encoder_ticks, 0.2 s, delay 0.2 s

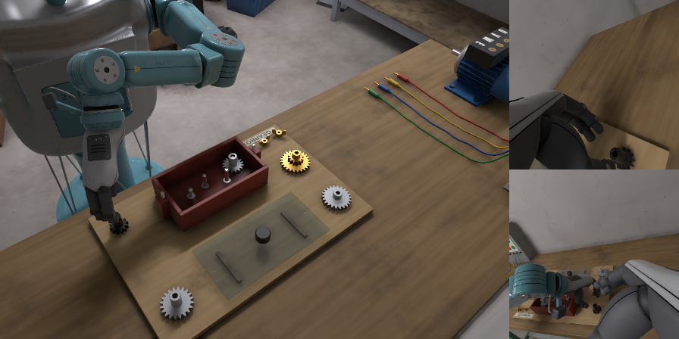R joints 99 63 -20 117 -69 91 -92, 436 -205 294, -12 82 -56, 98 0 -21, 96, tips 15 -12 123, 21 106 124, 4 106 125. L joints 108 2 -69 85 58 -89 52, 586 -86 88, 0 0 -100, -91 42 0, 36, tips 15 -21 124, 24 -72 125, 6 -72 126. Torso joints 128. Camera 1074 -132 655, -55 39 -74, 56 83 3
3174,2761,1816,3377,1263,3078,997,96,15,-12,123,21,106,124,4,106,125,3279,2074,1264,3010,2706,1038,2635,36,15,-21,124,24,-72,125,6,-72,126,128

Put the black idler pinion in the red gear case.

3174,2760,1816,3377,1263,3078,997,96,15,-12,123,21,106,124,4,106,125,3269,2079,1258,3022,2696,1046,2636,31,15,-25,124,24,-69,125,6,-69,126,128
